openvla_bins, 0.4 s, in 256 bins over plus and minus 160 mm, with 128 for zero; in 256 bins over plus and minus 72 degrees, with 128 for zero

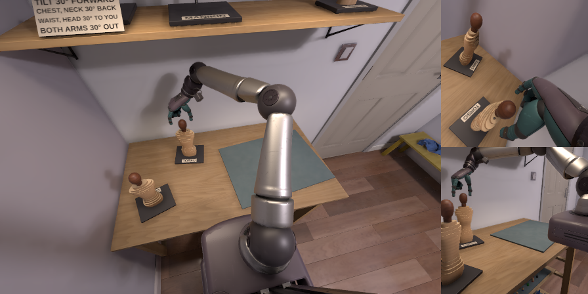R -187 -125 771, 0 61 79, -96 23 -18, 54, tips 15 0 124, 15 94 126, 7 44 74, -10 40 66, -22 39 60. Base. Camera 805, 0 -62 -79

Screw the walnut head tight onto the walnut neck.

134 116 97 128 128 128 190 128 120 127 128 136 126 128 128 128 128 128 128 128 128 128 128 128 128
